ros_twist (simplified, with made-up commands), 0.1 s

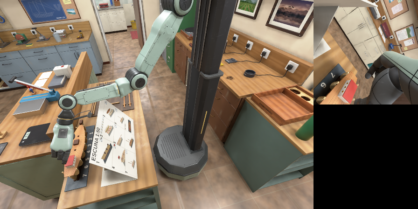R 749 279 177, 43 -2 -90, 5 100 0, 38, tips 20 16 149, 20 95 150, 8 52 89, -14 49 79. Base. Camera 373 736 796, -15 -72 -68, -96 27 -7

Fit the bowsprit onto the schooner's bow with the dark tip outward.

twist: {linear: {x: -0.003, y: 0.000, z: 0.006}, angular: {x: 0.00, y: 0.00, z: 0.00}}
gripper: {position: 0.039}
thumb: {thumb_x: 0.000, thumb_y: 0.000, thumb_z: 0.000}
index: {index_x: 0.000, index_y: 0.000, index_z: 0.000}
middle: {middle_x: 0.000, middle_y: 0.000, middle_z: 0.000}
ring: {ring_x: 0.000, ring_y: 0.000, ring_z: 0.000}
cmd_vel: {linear: {x: 0.000, y: 0.000}, angular: {z: 0.00}}
